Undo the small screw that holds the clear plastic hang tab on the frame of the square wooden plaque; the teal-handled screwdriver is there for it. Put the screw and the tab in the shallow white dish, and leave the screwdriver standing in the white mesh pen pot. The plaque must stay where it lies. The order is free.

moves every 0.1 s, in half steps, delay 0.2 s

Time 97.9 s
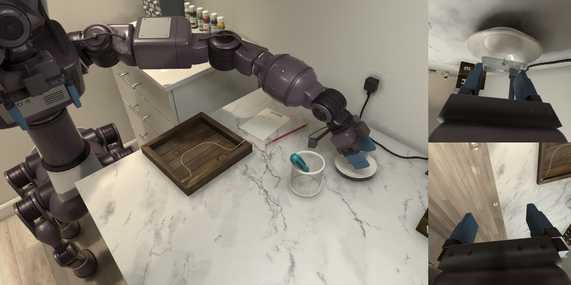C541 R407589379500600499582500558094e348582331 L584666402554576465555500583060e495611476

hold
hold
hold
hold
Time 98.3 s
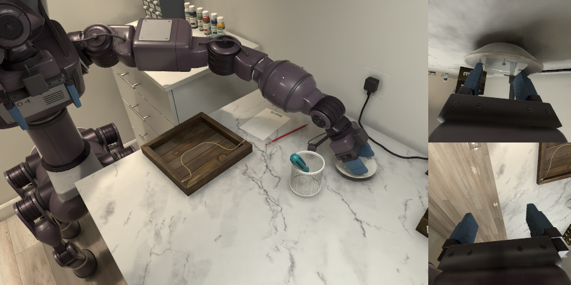C541 R407589379500600499582500558094e348582331 L584670402554576465555500583060e495613475

L502500500500500500506
hold
L500500500
hold
L498498500
L496486501
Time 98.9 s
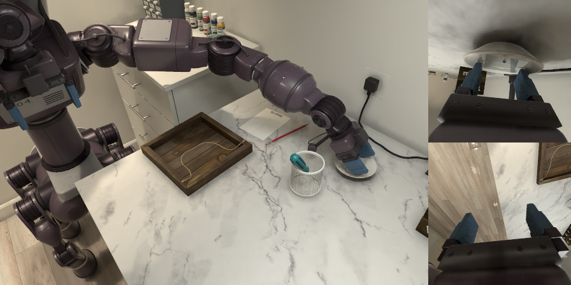C541 R407589379500600499582500558094e348582331 L584669402554576465555500583065e495613474

L493466506500500502500
L484440512501500504500
L471424517504500507500e506442546
L457418526507500513500
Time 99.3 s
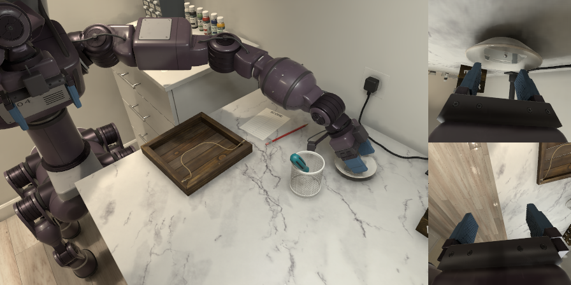C541 R407589379500600499582500558094e348582331 L583666403554577465555500583066e496611477

L446420535512500518500
L445426537513500522500
L448432534513500522500
L459450526510500516500
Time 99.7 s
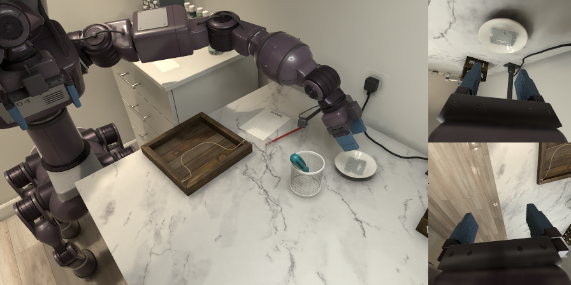C541 R407589379500600499582500558094e348582331 L575649408547582469555500584066e496598488

L471466517507500511500
L486484509
hold
hold
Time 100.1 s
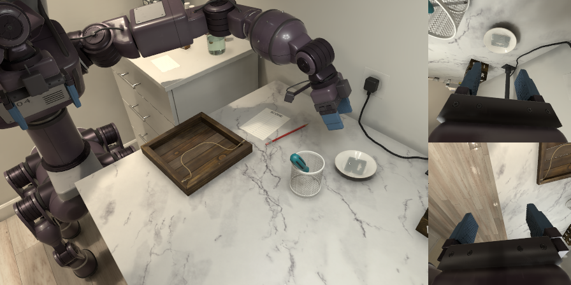C541 R407589379500600499582500558094e348582331 L566637414538589475555500584066e495591495

hold
hold
hold
hold
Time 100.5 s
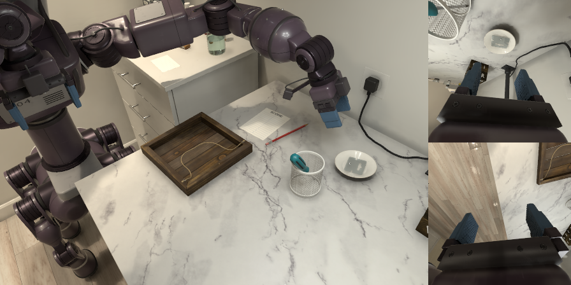C541 R407589379500600499582500558094e348582331 L565637415537590476555500584066e495591495

hold
hold
hold
hold
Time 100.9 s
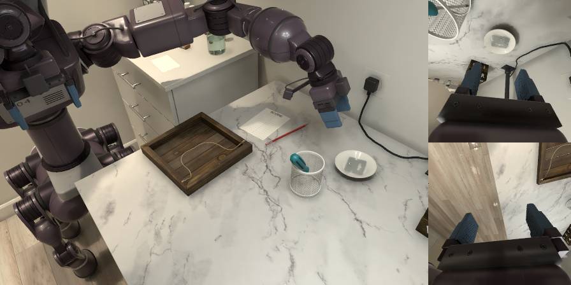C541 R407589379500600499582500558094e348582331 L565637415537590476555500584066e495591495

done
